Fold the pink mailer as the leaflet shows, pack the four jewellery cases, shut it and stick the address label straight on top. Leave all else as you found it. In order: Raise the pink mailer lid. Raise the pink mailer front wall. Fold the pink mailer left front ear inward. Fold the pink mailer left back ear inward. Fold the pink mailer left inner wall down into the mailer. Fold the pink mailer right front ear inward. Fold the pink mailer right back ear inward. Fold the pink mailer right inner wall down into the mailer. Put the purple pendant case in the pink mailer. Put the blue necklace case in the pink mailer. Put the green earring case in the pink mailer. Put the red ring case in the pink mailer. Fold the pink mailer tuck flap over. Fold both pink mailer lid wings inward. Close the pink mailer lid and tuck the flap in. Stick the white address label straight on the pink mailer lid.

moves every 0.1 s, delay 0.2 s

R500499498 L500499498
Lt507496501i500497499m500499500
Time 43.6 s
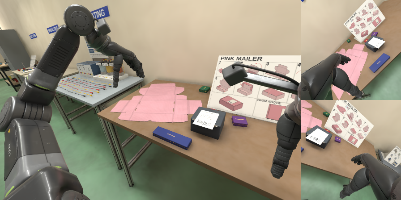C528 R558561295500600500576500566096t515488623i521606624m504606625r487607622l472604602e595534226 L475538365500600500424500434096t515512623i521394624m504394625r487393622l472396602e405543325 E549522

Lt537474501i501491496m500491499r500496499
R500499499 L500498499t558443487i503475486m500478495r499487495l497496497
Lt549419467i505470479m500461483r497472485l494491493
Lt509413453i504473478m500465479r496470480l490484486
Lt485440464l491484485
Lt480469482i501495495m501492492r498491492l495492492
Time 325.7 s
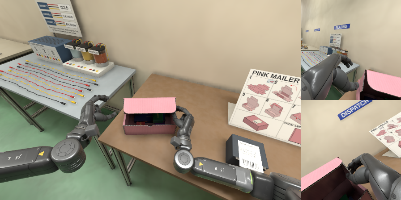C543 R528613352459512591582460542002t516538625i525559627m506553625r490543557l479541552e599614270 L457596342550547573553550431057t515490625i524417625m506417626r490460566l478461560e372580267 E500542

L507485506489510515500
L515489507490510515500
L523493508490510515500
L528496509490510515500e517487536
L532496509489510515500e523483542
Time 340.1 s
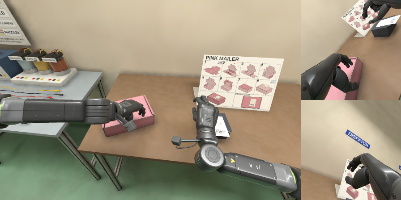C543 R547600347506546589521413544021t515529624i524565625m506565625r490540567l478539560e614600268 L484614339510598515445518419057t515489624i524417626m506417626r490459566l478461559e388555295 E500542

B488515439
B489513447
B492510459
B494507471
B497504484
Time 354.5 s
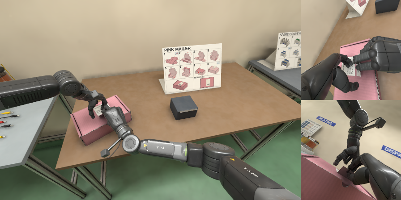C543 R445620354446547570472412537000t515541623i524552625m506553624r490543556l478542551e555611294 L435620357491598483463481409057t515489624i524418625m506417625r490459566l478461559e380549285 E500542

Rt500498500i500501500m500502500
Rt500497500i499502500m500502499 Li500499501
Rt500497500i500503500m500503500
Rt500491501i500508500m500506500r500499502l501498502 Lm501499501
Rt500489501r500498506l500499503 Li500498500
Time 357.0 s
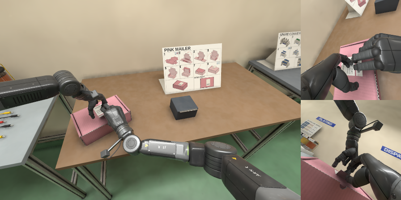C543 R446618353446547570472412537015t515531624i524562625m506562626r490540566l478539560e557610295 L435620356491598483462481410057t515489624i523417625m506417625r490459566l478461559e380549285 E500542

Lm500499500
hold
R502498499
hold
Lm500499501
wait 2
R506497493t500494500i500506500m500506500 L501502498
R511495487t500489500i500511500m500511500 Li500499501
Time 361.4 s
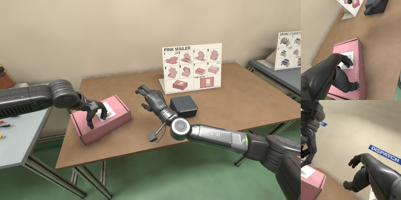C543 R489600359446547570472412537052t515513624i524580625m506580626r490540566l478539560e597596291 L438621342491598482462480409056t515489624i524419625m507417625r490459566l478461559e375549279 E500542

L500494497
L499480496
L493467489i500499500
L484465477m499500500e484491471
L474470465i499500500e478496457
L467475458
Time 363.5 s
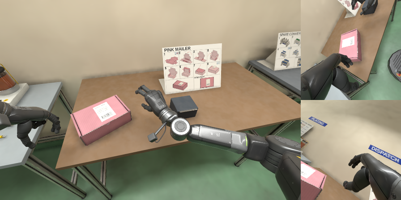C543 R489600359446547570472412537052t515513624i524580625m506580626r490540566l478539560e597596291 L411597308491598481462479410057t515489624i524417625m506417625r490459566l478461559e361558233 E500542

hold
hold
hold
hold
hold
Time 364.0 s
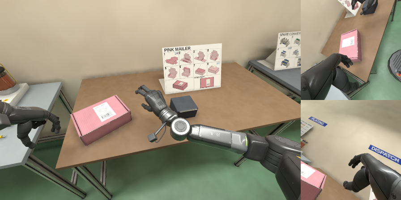C543 R489600359446547570472412537052t515513624i524580625m506580626r490540566l478539560e597596291 L411597308491598481462479410057t515489624i524417625m506417625r490459566l478461559e361558233 E500542

done
